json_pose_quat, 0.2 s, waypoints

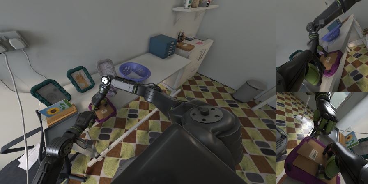R 528 -79 15, -1 1 -100, -2 100 1, 21, tips 17 22 107, 17 70 107, 6 45 63, -10 43 57, -22 42 51. L 461 -19 43, 33 -38 -86, -57 65 -50, 0, tips 21 -44 80, 18 -46 124, 6 -44 74, -10 -41 66, -22 -38 60. Base. Camera 83 -51 577, 53 -43 -73, -63 -78 0
{"right": {"position": [0.528, -0.079, 0.015], "rotation": [0.006, 0.009, -1.000, -0.003], "gripper": 0.021, "thumb": [0.017, 0.022, 0.107], "index": [0.017, 0.070, 0.107], "middle": [0.006, 0.045, 0.063], "ring": [-0.010, 0.043, 0.057], "little": [-0.022, 0.042, 0.051]}, "left": {"position": [0.461, -0.019, 0.043], "rotation": [0.090, -0.340, 0.903, -0.245], "gripper": 0.000, "thumb": [0.021, -0.044, 0.080], "index": [0.018, -0.046, 0.124], "middle": [0.006, -0.044, 0.074], "ring": [-0.010, -0.041, 0.066], "little": [-0.022, -0.038, 0.060]}, "base": [0.000, 0.000, 0.000]}

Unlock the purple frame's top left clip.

{"right": {"position": [0.528, -0.079, 0.011], "rotation": [0.007, 0.013, -1.000, -0.003], "gripper": 0.005, "thumb": [0.016, 0.026, 0.105], "index": [0.018, 0.062, 0.105], "ring": [-0.010, 0.042, 0.057], "little": [-0.021, 0.042, 0.052]}, "left": {"position": [0.501, -0.001, 0.053], "rotation": [0.092, -0.337, 0.905, -0.245], "thumb": [0.022, -0.045, 0.081], "index": [0.017, -0.048, 0.124], "middle": [0.006, -0.044, 0.075]}}
